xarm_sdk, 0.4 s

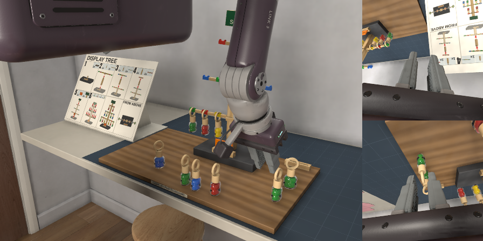R 390 -201 128, 49 -4 -87, 8 100 0, 21. L 453 380 329, 44 -24 -87, 48 88 0, 21. Base. Camera -196 -438 432, 74 59 -32, 62 -78 -1
right.set_servo_cartesian([390.0, -201.0, 127.7, -179.8, 29.7, 175.4])
right.set_gripper_position(193)
left.set_servo_cartesian([453.3, 379.7, 328.7, 179.9, 30.0, 151.3])
left.set_gripper_position(194)
base.move(0.0, 0.0, 0.0)

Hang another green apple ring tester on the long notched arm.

right.set_servo_cartesian([406.0, -204.3, 101.0, -180.1, 30.0, 175.7])
base.move(-0.1, 0.1, 0.0)
